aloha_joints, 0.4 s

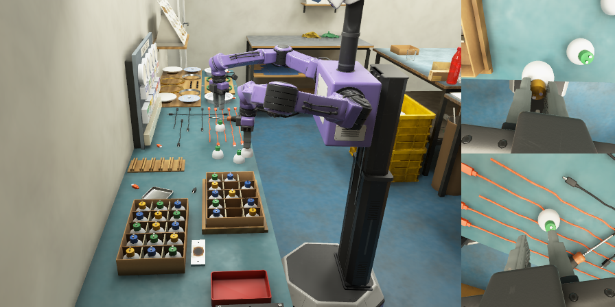R joints 101 57 78 88 -50 -106 19, 552 -332 142, 0 0 -100, 71 -71 0, 27. L joints 110 31 70 114 -52 -88 102, 413 57 122, 1 0 -100, -6 -100 0, 21. Torso joints 737. Base. Camera 422 1488 778, 4 -90 -44, -100 -4 1
[1.926, 0.536, 1.215, 1.996, -0.909, -1.541, 1.773, 0.22, 1.763, 0.999, 1.364, 1.543, -0.881, -1.855, 0.336, 0.28, 0.737, 0.000, 0.000, 0.000]

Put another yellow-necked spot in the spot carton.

[1.918, 0.827, 1.242, 2.115, -0.900, -1.669, 1.351, 0.18, 1.763, 1.001, 1.364, 1.544, -0.882, -1.853, 0.335, 0.28, 0.737, 0.000, 0.000, 0.000]
